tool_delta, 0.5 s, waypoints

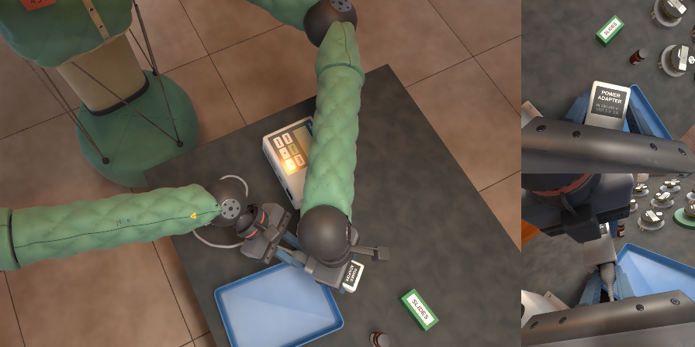R 83 855 125, 71 58 -39, -44 -6 -90, 25. L 177 855 90, 34 92 -22, -43 -6 -90, 58. Camera 992, 0 94 34, 100 0 0

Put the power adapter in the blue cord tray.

R499500488500500500521 L500500500500501499490
